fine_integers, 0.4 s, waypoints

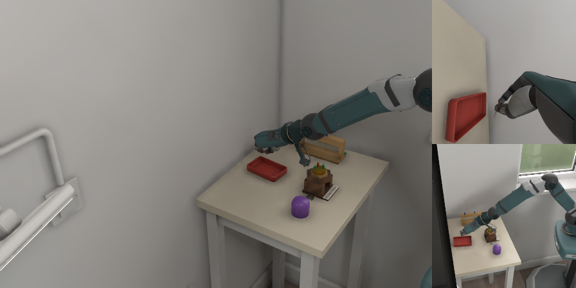R 740 146 95, 55 -33 -77, 64 76 14, 0, tips 16 39 124, 16 55 125, 6 45 63. Camera -292 991 923, 72 -46 -51, -56 -82 -5
74040,14570,9463,8998,22799,-1393,0,1591,3863,12410,1614,5507,12548,648,4507,6322

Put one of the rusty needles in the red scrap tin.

74810,15017,8468,8070,22512,-1709,0,1689,4362,12209,1714,5009,12346,648,4507,6422
